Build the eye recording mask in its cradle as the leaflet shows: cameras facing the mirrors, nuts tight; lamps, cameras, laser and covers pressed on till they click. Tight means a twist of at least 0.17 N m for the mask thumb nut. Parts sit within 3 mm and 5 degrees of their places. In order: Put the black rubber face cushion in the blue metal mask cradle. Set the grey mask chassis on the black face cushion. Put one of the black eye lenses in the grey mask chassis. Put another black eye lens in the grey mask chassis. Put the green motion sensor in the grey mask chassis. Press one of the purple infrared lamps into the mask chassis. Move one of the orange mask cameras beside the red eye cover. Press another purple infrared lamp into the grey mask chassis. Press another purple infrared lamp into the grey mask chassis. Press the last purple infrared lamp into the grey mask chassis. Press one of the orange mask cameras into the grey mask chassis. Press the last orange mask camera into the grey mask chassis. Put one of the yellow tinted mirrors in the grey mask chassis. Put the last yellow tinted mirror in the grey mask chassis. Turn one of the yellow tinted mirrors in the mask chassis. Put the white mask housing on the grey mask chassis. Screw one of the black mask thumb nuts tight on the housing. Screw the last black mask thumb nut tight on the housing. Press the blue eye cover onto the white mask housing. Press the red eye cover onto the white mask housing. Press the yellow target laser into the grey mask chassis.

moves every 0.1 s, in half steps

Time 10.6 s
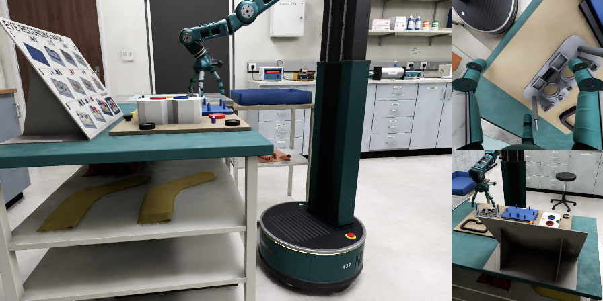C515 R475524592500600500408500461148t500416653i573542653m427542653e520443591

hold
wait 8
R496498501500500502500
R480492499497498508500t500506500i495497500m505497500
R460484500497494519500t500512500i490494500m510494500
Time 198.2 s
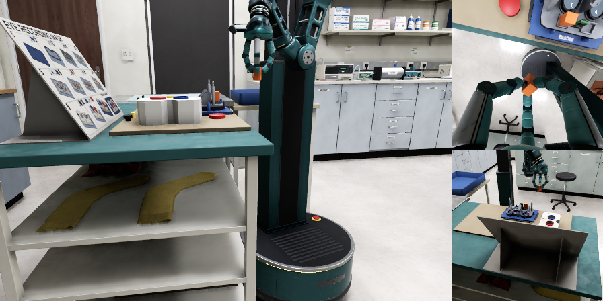C515 R525499509500600501519499598023t500481651i518510651m482510652e569490546

B522499443
B525499437
B527498431
R500500498t500512495i482491491 B529498425
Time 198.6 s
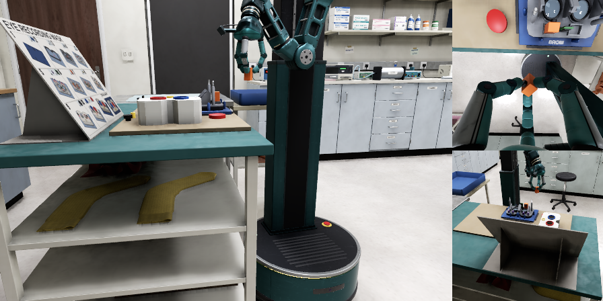C515 R517500511500600501537499593023t500481651i518510651m482510652e567490540

B530498422
B532498419
B533497416
B533497414
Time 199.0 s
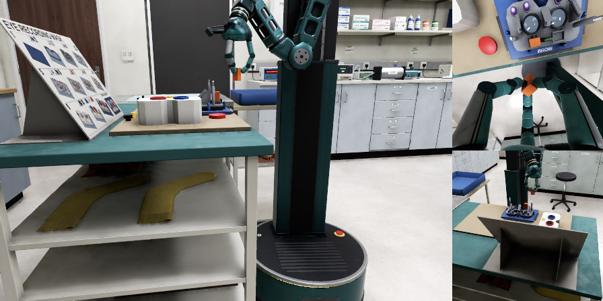C515 R507500515500600501557499582023t500481651i518510651m482510652e563490531

B533497416
B533497417
B532497419
B531497422
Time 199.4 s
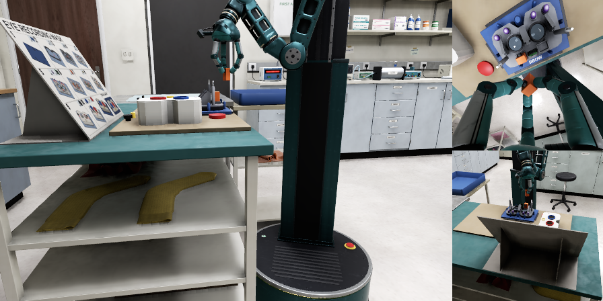C515 R499500522500600501576499565023t500481651i518510651m482510652e556490524

B530498426
B528498431
Ri482491490m519490490 B525498436
Ri482491490m519490490 B523498441
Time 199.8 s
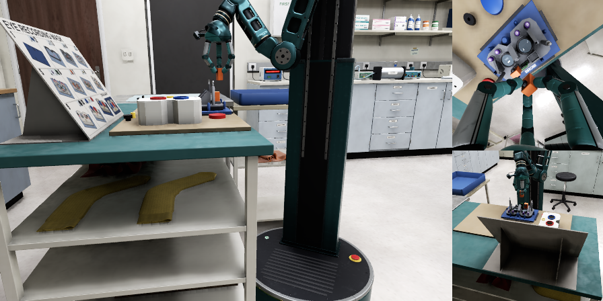C515 R493500528501600501588499548023t500481651i518510651m482510652e550490519

Ri482491490m519490490 B520498449
Ri482491491m519490490 B517499457
Ri482491491m519490490 B513499466
Ri482491491m519490490 B510499474
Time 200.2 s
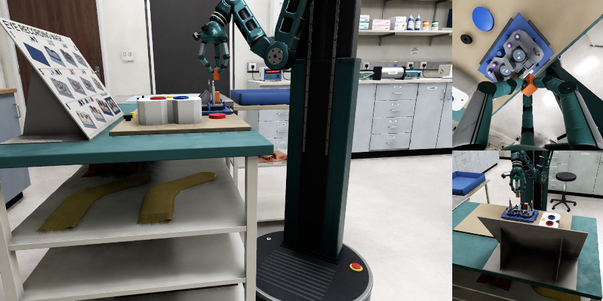C515 R490500533501600501593499536023t500481651i518510651m482510652e545490517

Ri482491490m519490490 B507499482
R502498500i482491490m519490490 B503499491
Ri482491490m519490490
Ri482491491m519490490
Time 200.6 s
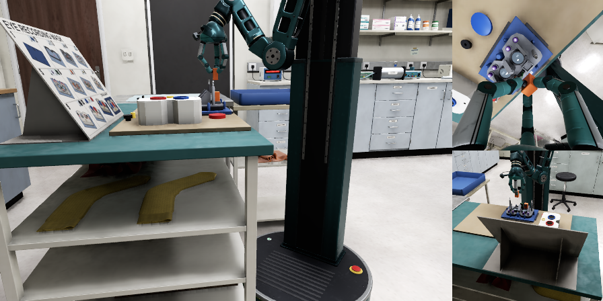C515 R489499534501600501594499533023t500481651i518510651m482510652e544490516

R500500500i482491491m519490490
Ri482491491m519490490
Ri482491490m519490490
Ri482491490m519490490
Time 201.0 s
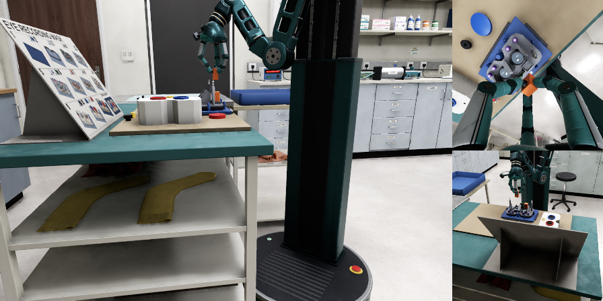C515 R489499535501600501594499533023t500481651i518510651m482510652e544490516

Ri482491490m519490490
Ri482492490m519490490
Ri482492490m519490490
Ri482492491m519490490
R496500501500500502500i482492491m519490490
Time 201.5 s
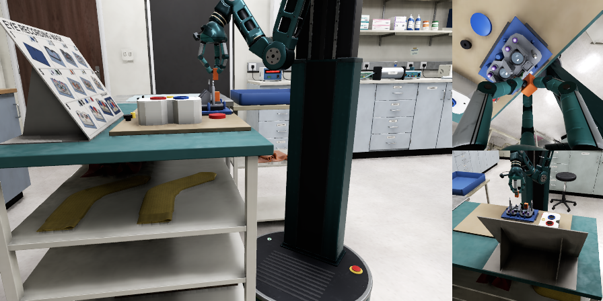C515 R489499535501600501594499533023t500481651i518510651m482510652e544490516

R488502502501502506500i482492491m519490490
R486516502i482492491m519490490
R494546501i482492491m519490490
R506568499500500498500i482492491m519490490
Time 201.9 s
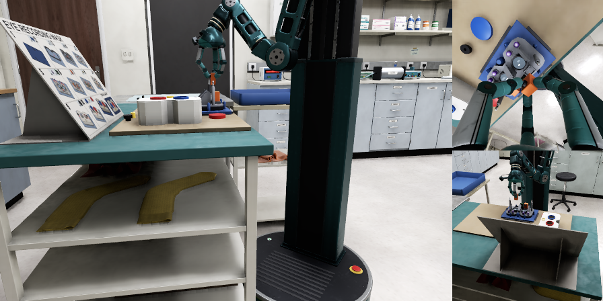C515 R487506535499600501595501532023t500481651i518510651m482510652e546490514

R510568499499500496500i482492491m519490490
R510550499i482492491m519490490
R504526499i482492491m519491490
Ri482492491m519491490
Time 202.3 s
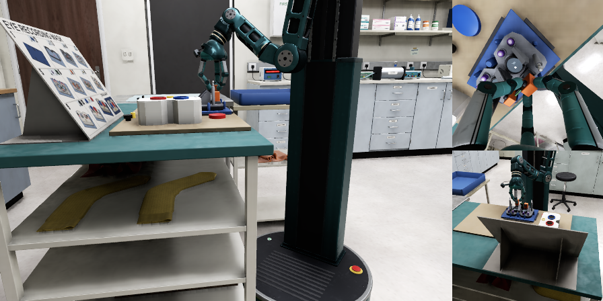C515 R489515535500600500595500532023t500481651i518510651m482510652e553492510

Ri482492491m519491490
Ri482492491m519491490
R500502498i482492491m519491490
R498512500498502498500i482492491m519491490
R498522500i482492490m519491490
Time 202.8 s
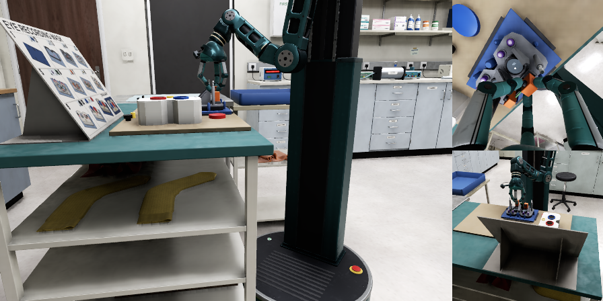C515 R488516535501600499595499532023t500481651i518510651m482510652e553492510

R498524500498502500500i482492490m519491490
R500520500i482492491m519491490
Ri482492491m519490490
R500510500i482492491m519491490
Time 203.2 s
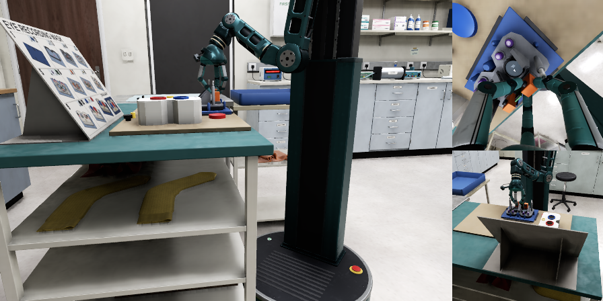C515 R488518535500600499595500531023t500481651i517510651m482510652e554492510

Ri482492491m519491490
Ri482492491m519491490
R500510500i482492491m519491490
R500516500i482492491m519491490
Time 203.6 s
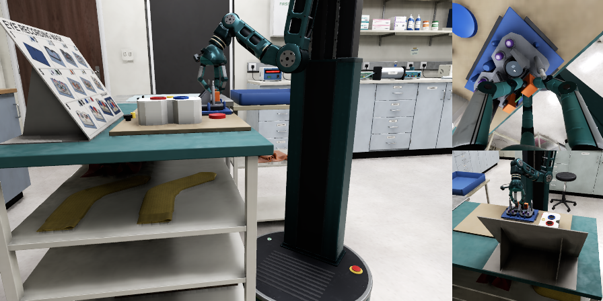C515 R488519535500600499595500531023t500481651i517510651m482510651e554492510

R500522500i482493491m519491490
Ri482493491m519491490
Ri482493491m519491490
Ri482493492m519491491
Ri482493492m519491491
Ri482493492m519491491
Ri482493492m519491491
R500510500i482493491m519491490
R500506500i482493491m519491490
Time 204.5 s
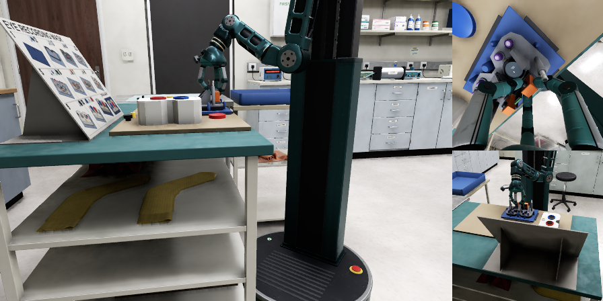C515 R488520535500600499595500531023t500482651i517510651m482510651e555492509

R500502500i482493491m519491490
R500500500i482493491m519491490
R500498500i482493491m519491490
Ri482493491m519491490
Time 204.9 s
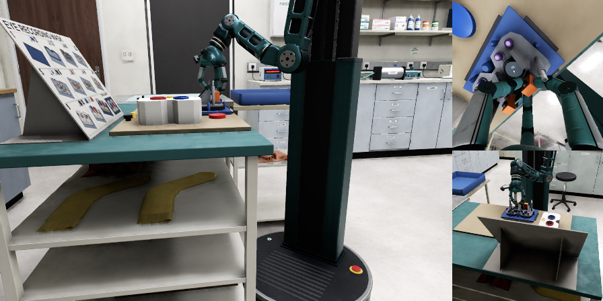C515 R488520535500600499595500531024t500481652i518510651m482510652e554492509

Ri482493491m519491490
Ri482493491m519491490
Ri482493491m519491490
Rt500507497i489496495m512494495
Rt500501499i498499499m502499499
Rt500499500i501500500m499500500
Rt500499500i501501500m499501500
Rt500498500i501501500m499501500
Rt500498500i501501500m499501500
Ri501501500
hold
Rt500498500m499501500
Rt500497500
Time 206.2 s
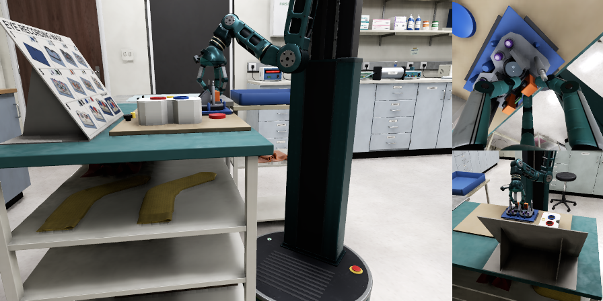C515 R488519535500600499595500531031t500477652i521512651m479512652e554492509

Ri501501500
Rt500498501i501501501m499501500
hold
R500492502
R500474502
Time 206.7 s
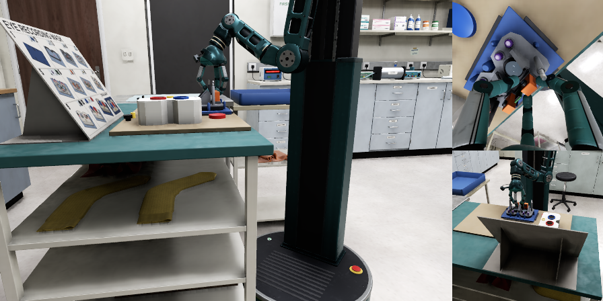C515 R488518535500600499595500531034t500474653i522513652m478513652e554492510

R498454500t500505500i496498500m503498500
R496438499m504498500
R485436492500494500500t500505500i496498500
R465452479500484500500t500503499i496498499m503498499
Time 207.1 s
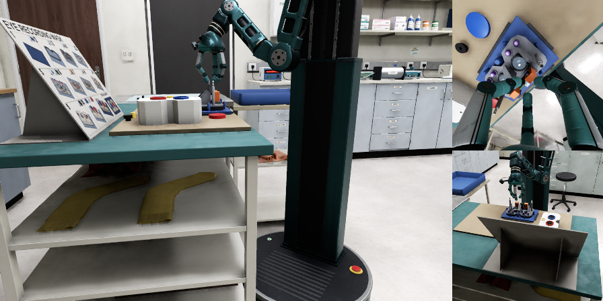C515 R486506534500600499594500534026t500479653i518511652m481511652e548491513

R438474464500474500500t500501500i499499500m501500500
R414490448500464498500m501500500
R398498438500458500500
R391500433500456502500
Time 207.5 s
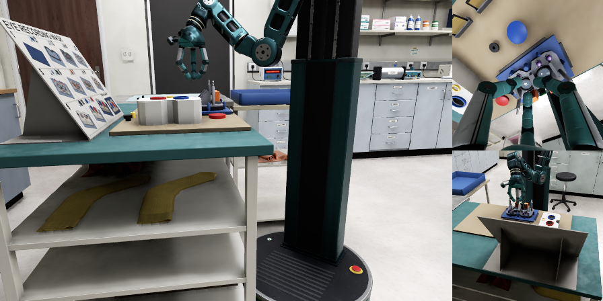C515 R468504523501600500582499557024t500480653i517510652m482510652e534487515

R391500433500454502500
R389500433500454502500
R390500435498454502500
R390500435498454502500
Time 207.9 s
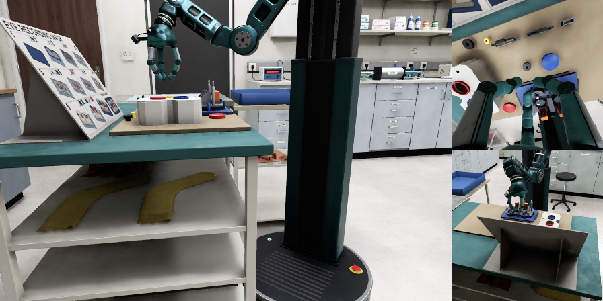C515 R445504509501600500558499581024t500480653i518510652m482510652e515477513

R398502438498458502500
R414510448500464502500
R438522463500474502500
R465536481499486504500
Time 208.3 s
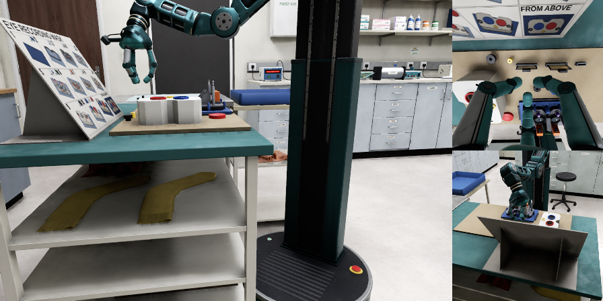C515 R428507499502600501538499592024t500480653i518510652m482510652e499464510

R487540494499494504500
R498526500
hold
hold
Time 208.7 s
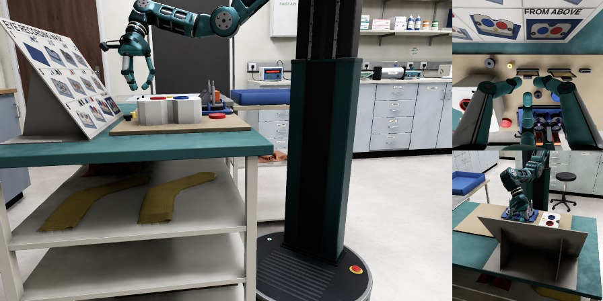C515 R428512499500600500537500593024t500480653i518510652m482510652e499464509

R500510502500514500500
R500520502500528500500
R502530502500532500500
R504532499500526500500
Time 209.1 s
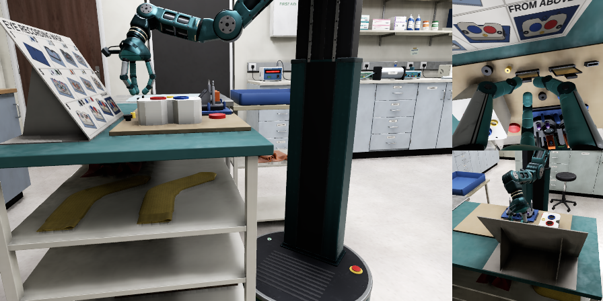C515 R428516499500600500553500585024t500480653i518510652m482510652e502466509

R502532500500514500500
R500528500
R500516500
hold
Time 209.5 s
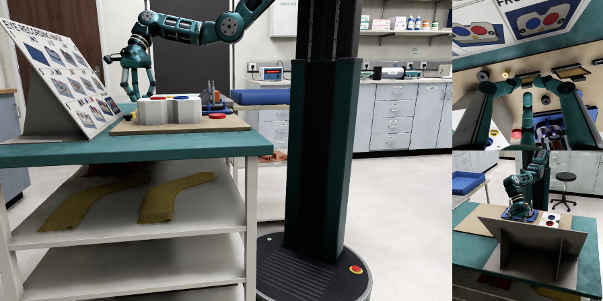C515 R428521499501600500556500583024t500480653i518510652m482510652e503468509

R500498500500500502500
Rt500503500i498499500m502499500
R500500500t500505500i496498500m503498500
Rt500505500m504498500
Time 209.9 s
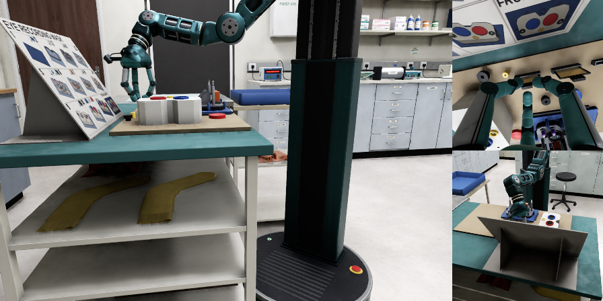C515 R428521499500600500556500583019t500483653i516509653m484509652e503468509

Rt500505500i496497500m504498500
Rt500505500i496497500m504498500
Rt500505500i496497500m504498500
Rt500506500i495497500m504498500
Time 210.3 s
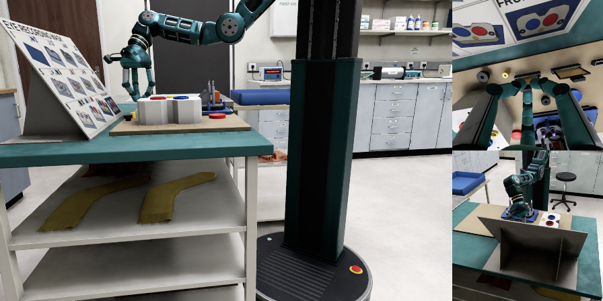C515 R428521499500600500556500583009t500489653i512507653m488507652e503468509

Rt500506500i499500500m504498500
Rt500503499i496498498m503498499
Rt500506496i490494494m510494494
Rt500511493i483491490m516491490
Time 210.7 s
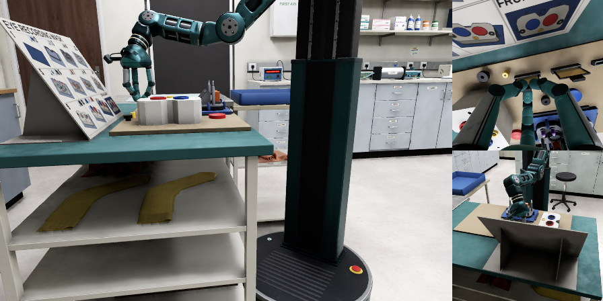C515 R428521499500600500556500583005t500491652i510506652m489506653e503468509

Rt500508495i488493493m512493492
hold
Ri490495494m513493492
Ri490495494
Rt500506497i490495494
hold
R500496500
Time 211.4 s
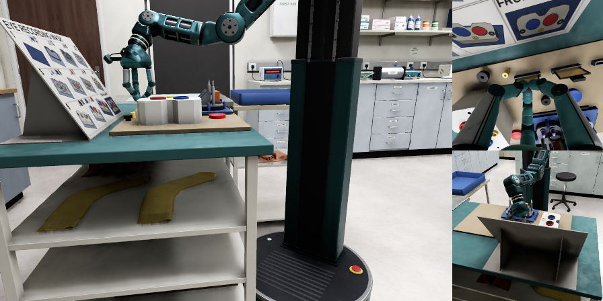C515 R428521499500600500556500583004t500493652i509505652m489507652e503468509

R500478500i490496494
R500456500i490496494
R500430500i489496494
R502414500i489496495
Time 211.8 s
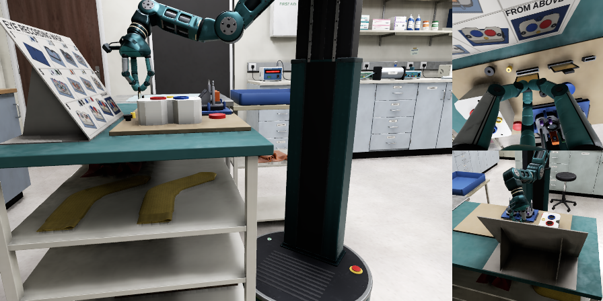C515 R428510499499600500556500583004t500493652i509505652m489507652e503467509

R513414504499500504500i489496494m514493492
R532428510497498508500t500507496i487495493m516492491
R561456519497496519500t500509495i485494491m517491489
R591482529496494527500i484494491m518490489
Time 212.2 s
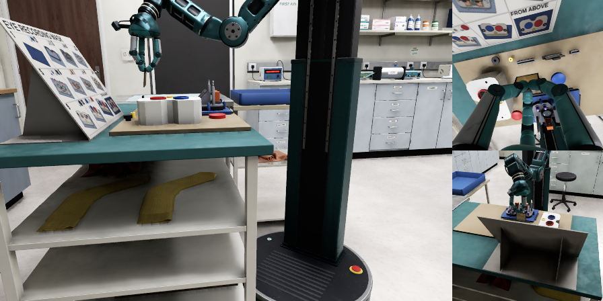C515 R436497502489599498554507584004t500493651i509505652m489506652e507471510

R617500538495494535500i484494491m518490489
R631504542496492541500i485494491m518491489
R638504545496492543500i485495491m518491489
R640504544496492543500i485495491m518491489
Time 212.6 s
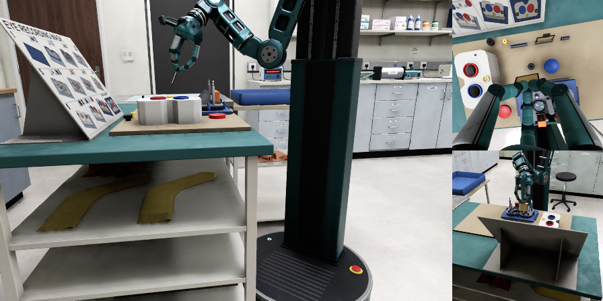C515 R462497511460591494544525586003t500493651i509505651m489506652e537488512

R636506543496492543500t499509495i485495492m518491489
R631506540496492543500t499509495i485495492m518491489
R618510535498494539500t499509495i485495492m518491489
R602516532499496535500t499509495i484495492m518491489
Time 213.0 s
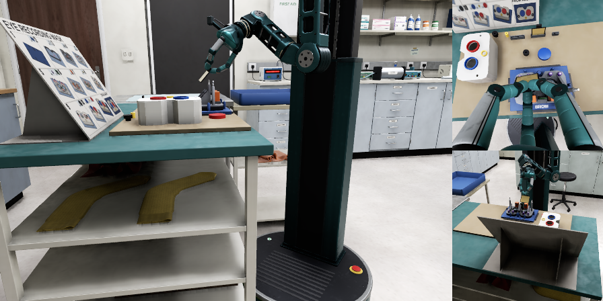C515 R488498518435575489530538587003t500493651i509505652m489506652e568492499

R568530521499498524500t499509495i484496491m518491488
R534544511500498512500t499509495i484496491m518491488
R511540505t499508496i485496492m517491490
Rt499504498i489499495m513494493
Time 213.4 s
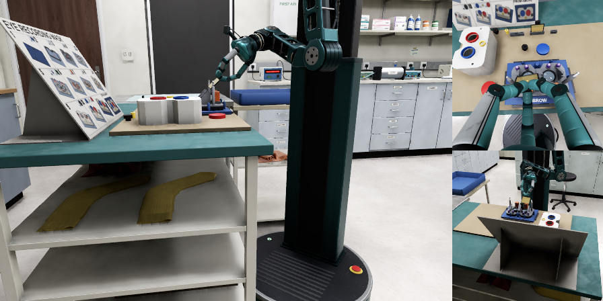C515 R495504520429569488525541588003t500493651i509505652m489506652e572491488

R502504502t499504498i489499495m513494493
Rt499504498i489499495m515492491
Ri489499495m515492491
R492510499500502498500i489499495m516492491
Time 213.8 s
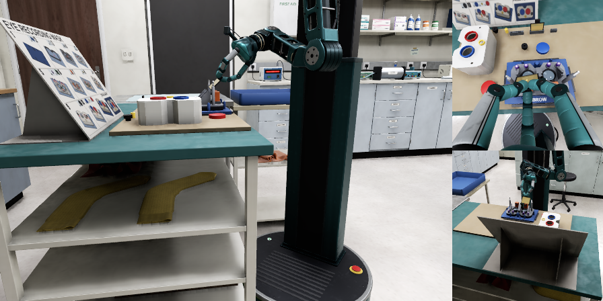C515 R495505520429569489526541588004t500492652i509505652m489506652e572491488

R482524499497504496500t499505498i489499495m516492491
R473530496497504496500t499505498i489499495m516492491
R473528496t499505497i489499495m516492490
R473528498t499506496i491500496m515493491
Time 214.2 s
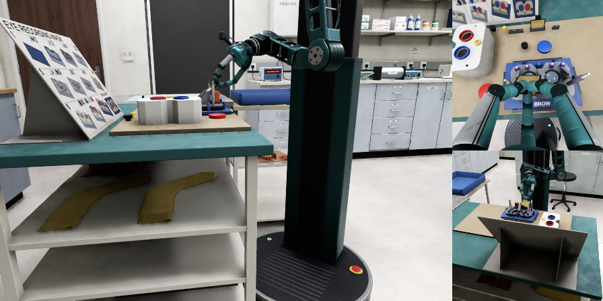C515 R491509519430570489528541587002t500493652i506503649m488507652e574491489

R472526502t500509495i491501498m517491490
R476520503t500510494i489501496m518490489
Ri488493493m515491492
Rm514492492
